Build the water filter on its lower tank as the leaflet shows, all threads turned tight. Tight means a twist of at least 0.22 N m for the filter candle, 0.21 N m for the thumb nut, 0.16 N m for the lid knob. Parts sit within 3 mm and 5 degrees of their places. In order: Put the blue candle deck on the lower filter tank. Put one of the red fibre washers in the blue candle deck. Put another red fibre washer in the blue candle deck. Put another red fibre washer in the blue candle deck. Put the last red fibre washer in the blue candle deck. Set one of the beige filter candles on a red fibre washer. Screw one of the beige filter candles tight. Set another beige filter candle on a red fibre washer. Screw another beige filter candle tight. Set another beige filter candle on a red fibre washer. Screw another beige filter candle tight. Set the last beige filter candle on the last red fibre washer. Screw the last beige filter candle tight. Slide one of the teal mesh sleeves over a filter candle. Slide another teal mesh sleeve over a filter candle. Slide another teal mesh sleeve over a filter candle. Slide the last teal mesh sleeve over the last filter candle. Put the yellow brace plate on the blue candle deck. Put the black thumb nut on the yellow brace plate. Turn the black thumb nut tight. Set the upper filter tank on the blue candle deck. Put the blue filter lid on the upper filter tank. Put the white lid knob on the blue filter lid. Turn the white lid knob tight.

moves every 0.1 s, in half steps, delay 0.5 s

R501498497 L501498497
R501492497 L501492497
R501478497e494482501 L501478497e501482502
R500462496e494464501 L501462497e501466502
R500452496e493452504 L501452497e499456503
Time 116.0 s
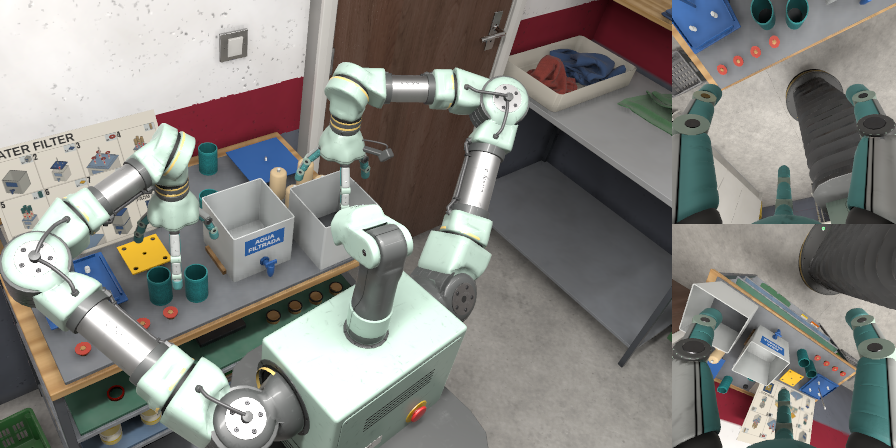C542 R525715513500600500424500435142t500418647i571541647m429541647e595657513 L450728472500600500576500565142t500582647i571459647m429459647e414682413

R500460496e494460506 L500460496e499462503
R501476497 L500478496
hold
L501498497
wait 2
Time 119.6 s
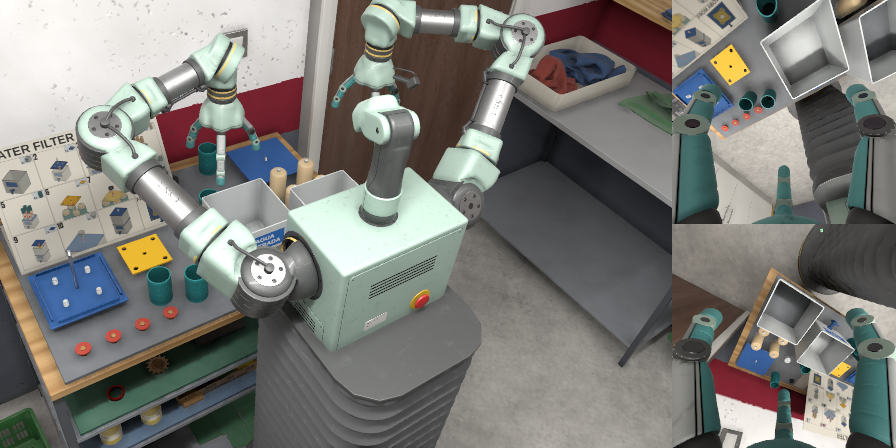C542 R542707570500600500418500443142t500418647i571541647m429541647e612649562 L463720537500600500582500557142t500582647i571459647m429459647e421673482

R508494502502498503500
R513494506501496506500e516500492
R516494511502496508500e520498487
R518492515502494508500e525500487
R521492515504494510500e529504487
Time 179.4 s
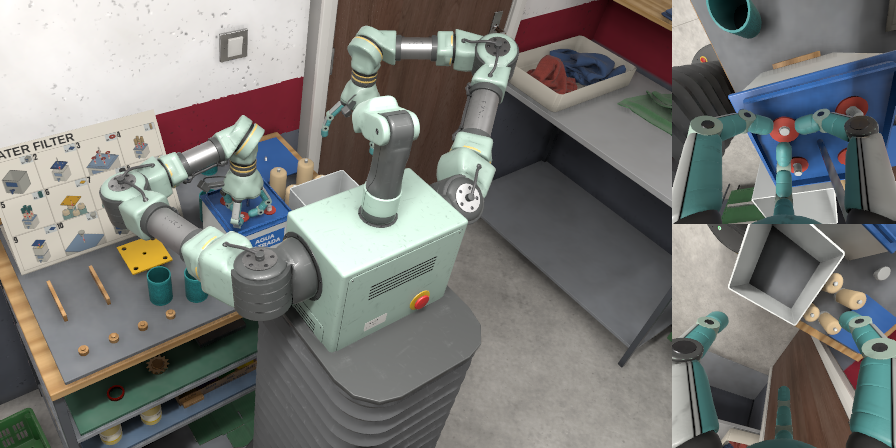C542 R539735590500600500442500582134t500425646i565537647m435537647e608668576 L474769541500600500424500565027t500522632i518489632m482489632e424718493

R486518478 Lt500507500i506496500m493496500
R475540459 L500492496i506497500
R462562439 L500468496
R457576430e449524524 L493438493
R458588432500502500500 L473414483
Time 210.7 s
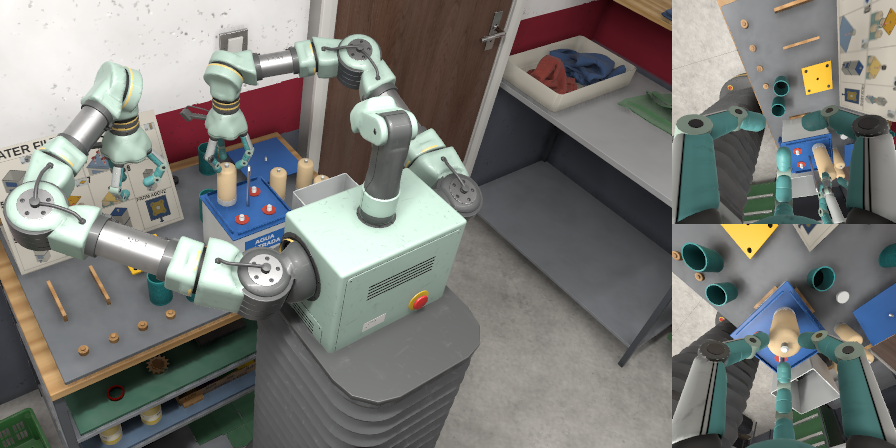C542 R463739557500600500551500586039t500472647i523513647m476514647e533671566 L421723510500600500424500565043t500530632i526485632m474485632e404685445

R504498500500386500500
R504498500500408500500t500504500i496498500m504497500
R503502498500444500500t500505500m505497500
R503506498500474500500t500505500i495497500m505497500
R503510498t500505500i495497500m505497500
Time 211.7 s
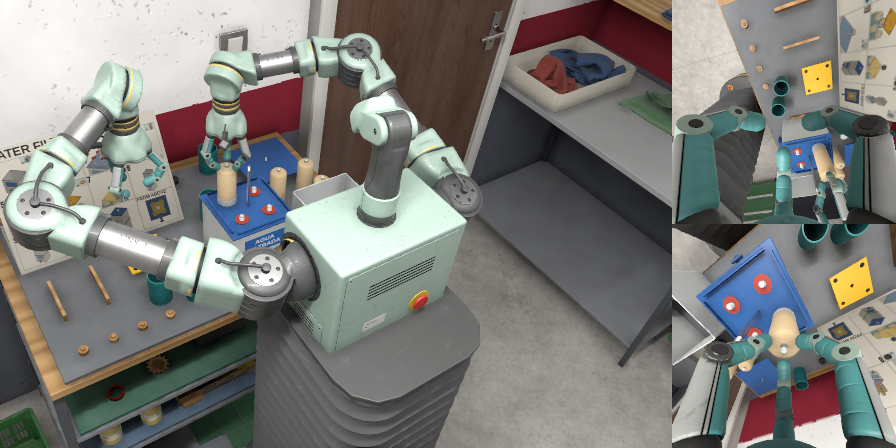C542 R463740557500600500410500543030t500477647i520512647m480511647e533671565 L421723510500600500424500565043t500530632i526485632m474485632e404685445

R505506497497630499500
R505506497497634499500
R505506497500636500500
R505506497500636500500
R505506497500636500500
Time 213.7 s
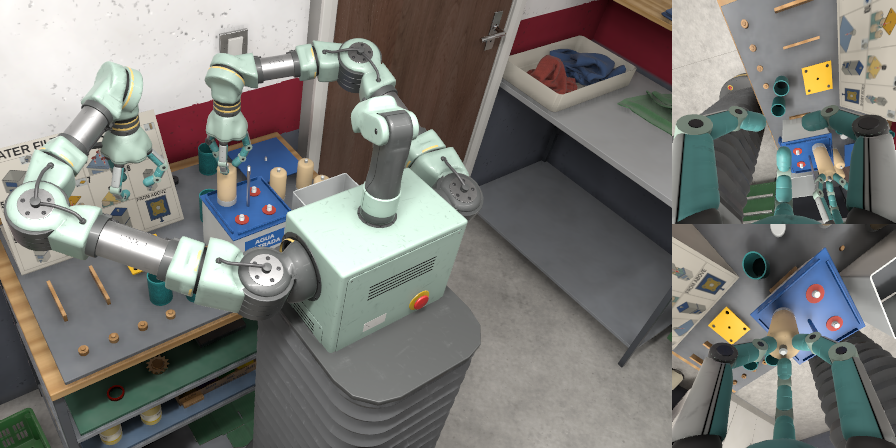C542 R463741557500600500582500443023t500482645i518509646m483511646e533675567 L421723509500600500424500565043t500530632i526485632m474485632e404685445

R504506500500634500500
R504506500500634500500e494528506
R504506500500634500500
R504506500498632501500
R504504500497616499500
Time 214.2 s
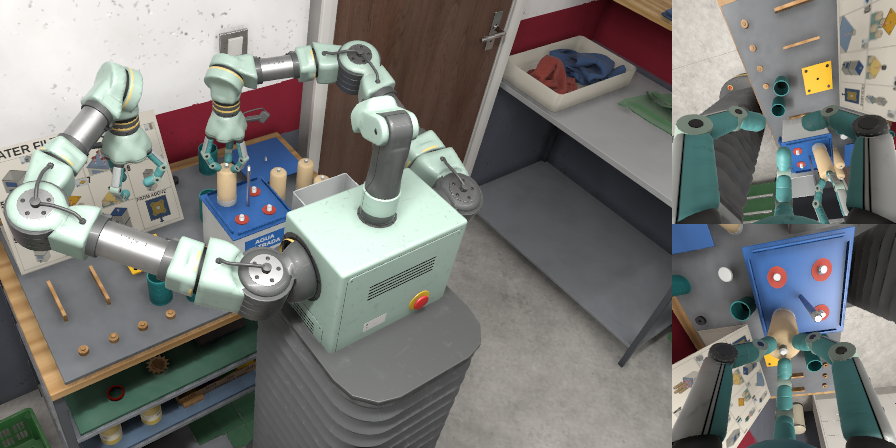C542 R463741557500600500483500401023t500482645i518509646m483511646e533676568 L421723509500600500424500565043t500530632i526485632m474485632e404685445

R504506500497594499500
R506506499499560498500
hold
hold
hold
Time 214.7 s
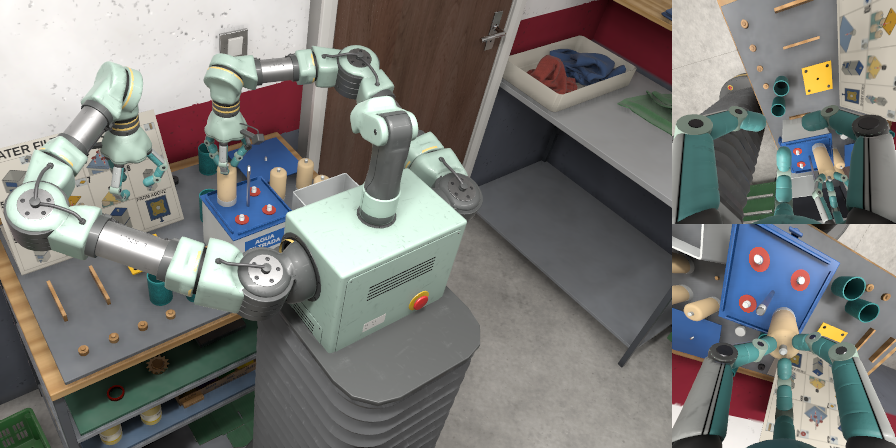C542 R463741557500600501407500463023t500482645i518509646m483511646e533680569 L421723509500600500424500565043t500530632i526485632m474485632e404685445

hold
R506496499t500500499i495499498m505496498
R506488499500496500500t500494500i501503499m498500499
R506488499500472500500t500486501i509507500m490504500
R503490498500440500500t500485502i513508501m487507501
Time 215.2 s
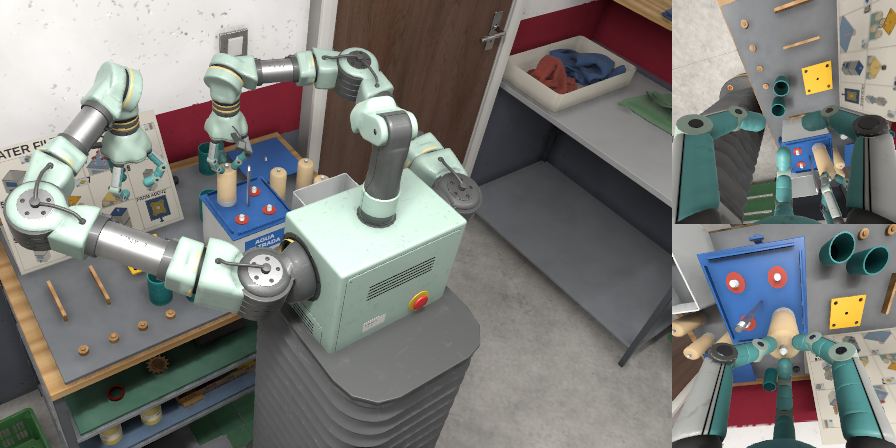C542 R463741557500600500400500505023t500482645i518509646m483511646e533681570 L421723509500600500424500565043t500530632i526485632m474485632e404685445

R503494498500408500500
R502496499500390500500
R503498498500380500500
R503498501500378500500
R503498498501378502500
R504498500501382502500
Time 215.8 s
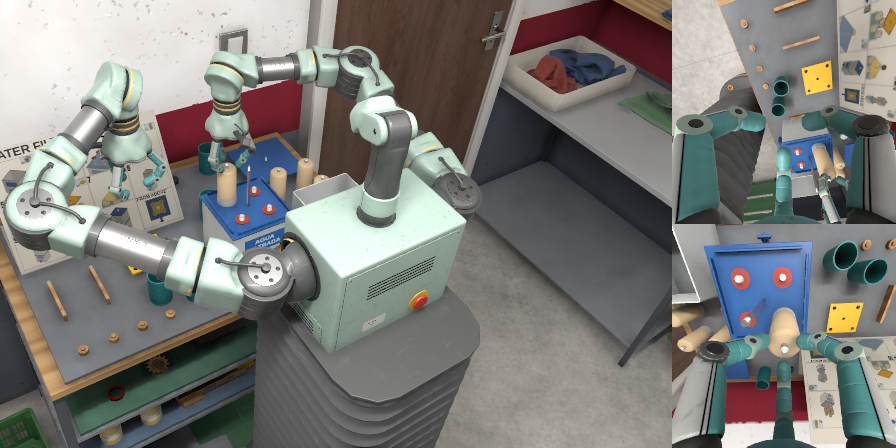C542 R463740557500600500400500496035t500473646i521512646m479512646e533680569 L421723510501600500424500565043t500530632i526485632m474485632e404685445

R503498498500396500500
R504498500500416500500
R503508498500448500500
R504516500
R504524500500492500500
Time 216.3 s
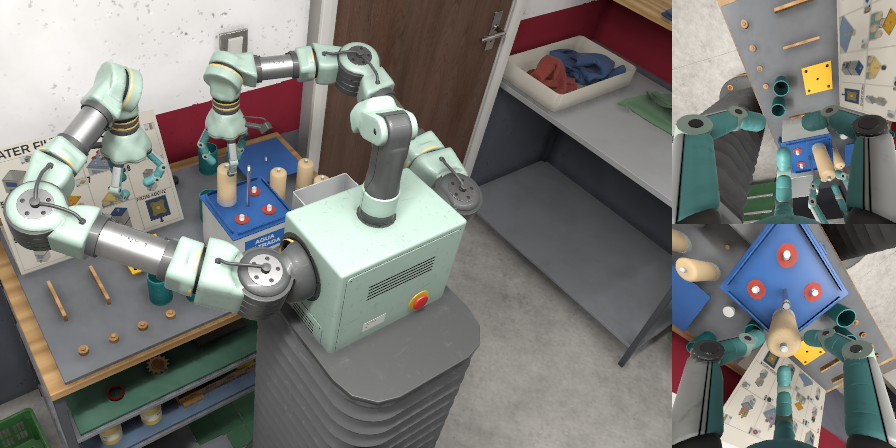C542 R463740557500600500446500416051t500466647i529517646m471517647e533677568 L421723510500600500424500565043t500530632i526485632m474485632e404685445

R504524500t500504500i497498500m504498500
R503518498500500500500t500511500i491494500m509495500
Rt500504499i496498499m505497499
Rt500507497i491495497m509495496
Rt500511495i487493494m514491493
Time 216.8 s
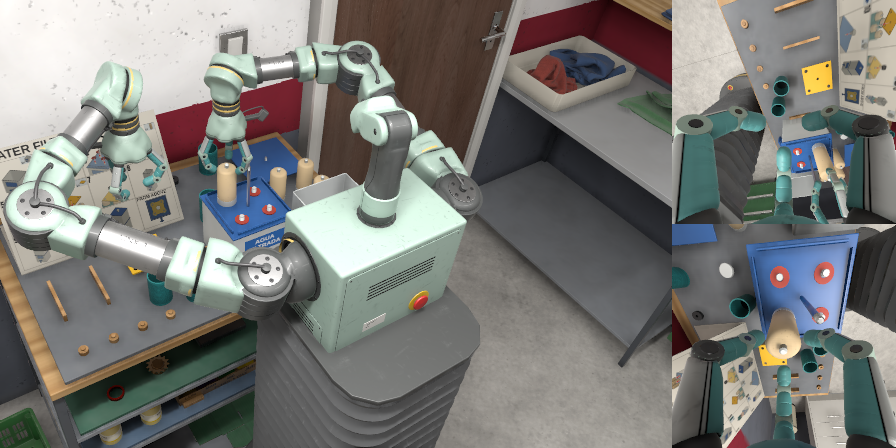C542 R463741557500600500500500400051t500466647i529517646m471517647e533677568 L421723510500600500424500565043t500530632i526485632m474485632e404685445

hold
R504498500500506500500
R504498500500528500500
R504498500500554500500
R503498498500574500500
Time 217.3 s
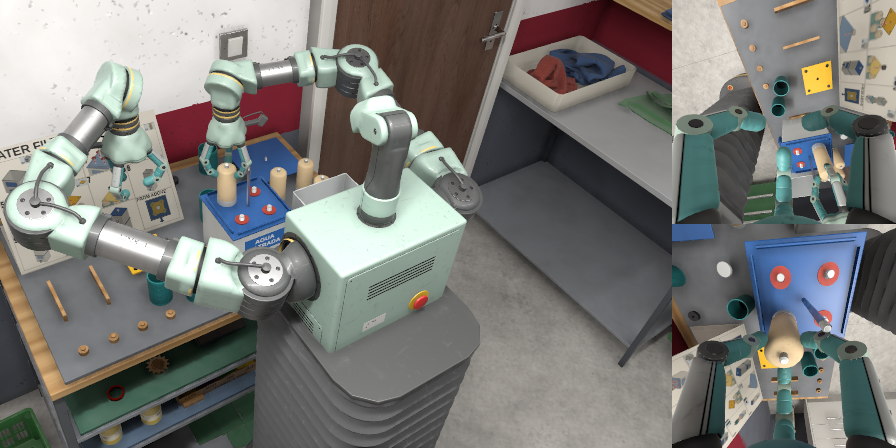C542 R463745557500600500501500400043t500470647i525515646m475515647e533679569 L421723510500600500424500565043t500530632i526485632m474485632e404685445

R503498498500584500500
R504498500500590500500m512490495
R504496500500592500500
R504496500500592500500i486497495m510488495
R505496497498590501500i484500495m508486495
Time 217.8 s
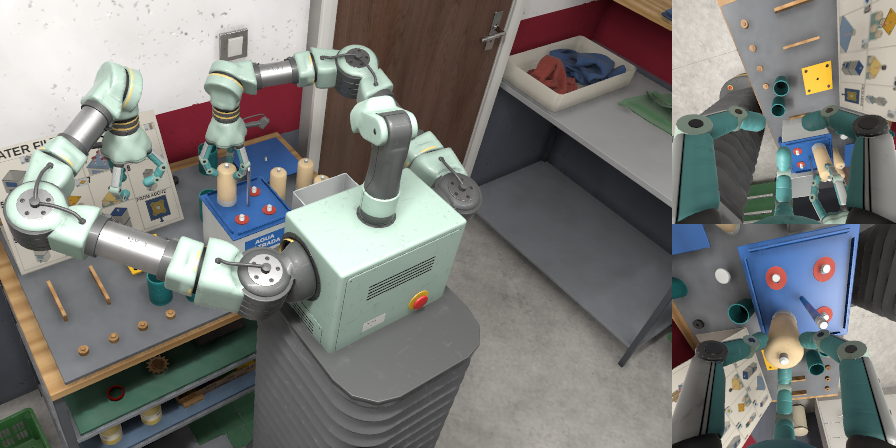C542 R463745557500600500492500400041t500471646i525513645m476515646e533679569 L421723510500600500424500565043t500530632i526485632m474485632e404685445

R504496495499584503500i483502495m506484495
R502496496501572502500i483504495m505482495
R503496498500548500500i486504497m504480495
hold
Ri491502498m503478495
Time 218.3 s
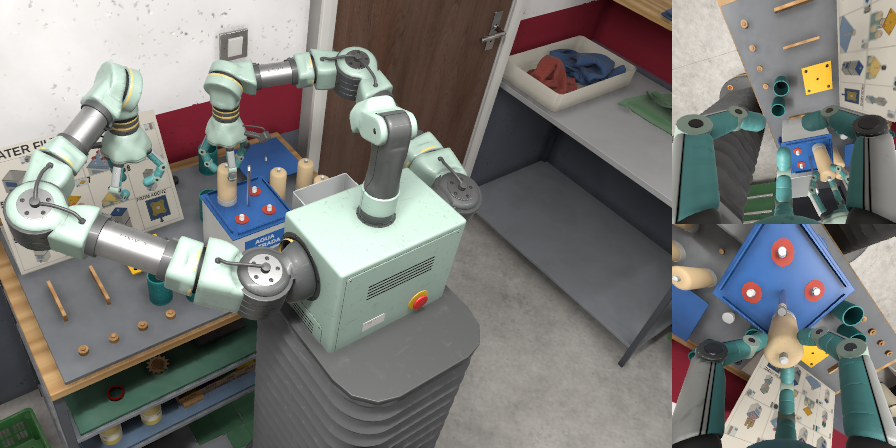C542 R463745557501600500428501431040t500471646i527509645m479518645e533681569 L421723510501600500424500565043t500530632i526485632m474485632e404685445

hold
hold
R505498501t500507498i496500499m503490498
Rt500501500i500499500m501500500
Rt500498500i501501500m499501500
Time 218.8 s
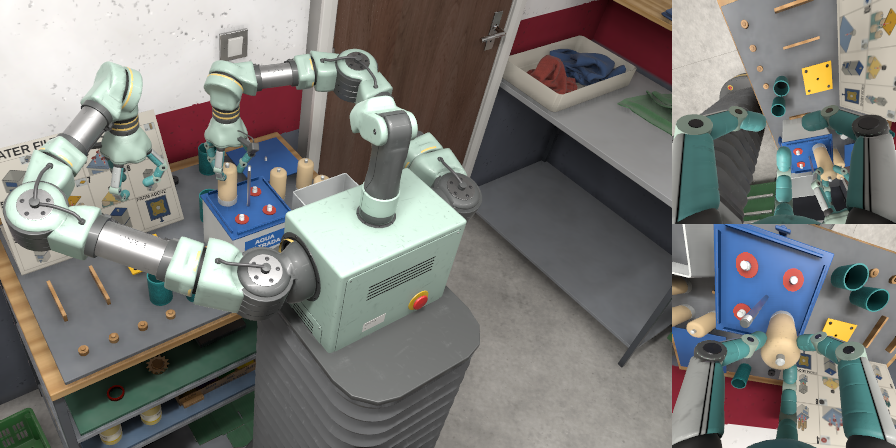C542 R463745557500600500405500469039t500469646i521512644m481520645e533682570 L421723509500600500424500565043t500530632i526485632m474485632e404685444

Rt500497500i502501500m497500500
Rt500496500i503502500m495500500
R503492501
R503464501t500499500
R507436503t500499500i503502500m496500500
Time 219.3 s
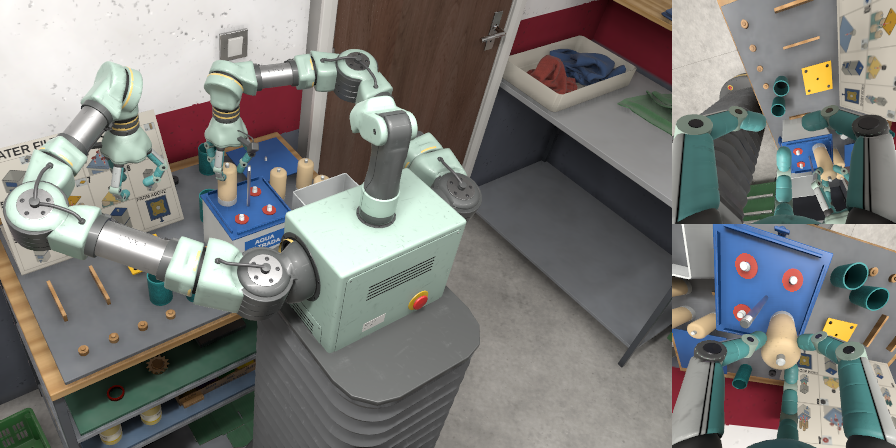C542 R463745557500600500405500470041t500469647i522513645m481523645e533682570 L421723509500600500424500565043t500530632i526485632m474485632e404685445

R519432524500496500500t500499500i504503501m494498501
R537452553500490500500i505503501m494497501
R552494581500486500500t500499500i504502501m495497501
R561530596500482500500m497498500
R564554601500482500500m498498500
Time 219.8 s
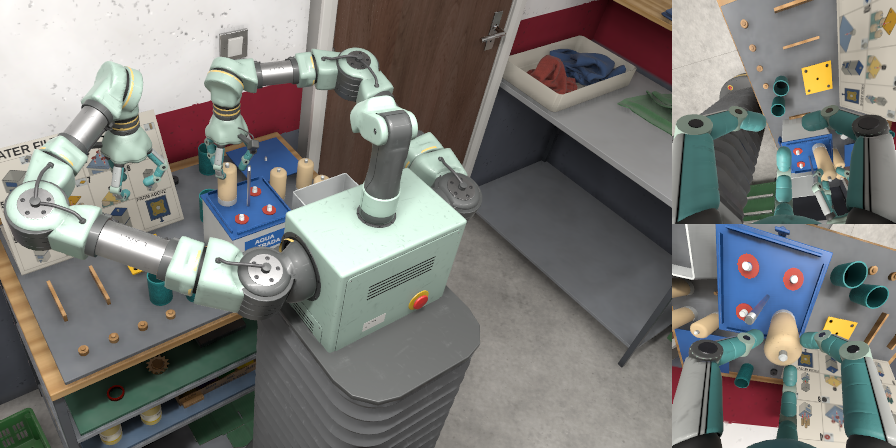C542 R463742557500600500404500471049t500465647i525515645m477523645e533681570 L421723510500600500424500565043t500530632i526485632m474485632e404685445

R564558601500482500500
R562558598501482502500
R562558598503480501500i501501500
R562560598503480501500
R561564596502482499500
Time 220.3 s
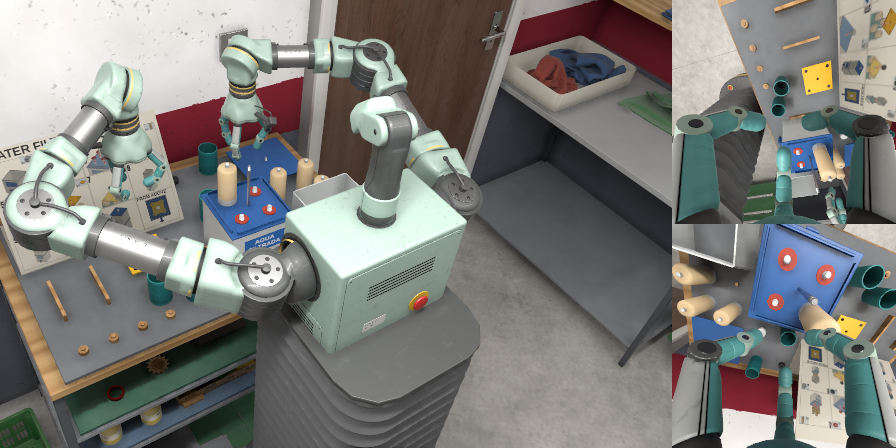C542 R470737570500600500407500464055t500464647i530518646m470519646e541677573 L421723509500600500424500565043t500530632i526485632m474485632e404685445

R553578583500486500500
R543592567500488500500
R529592543
R516578523
R506548506
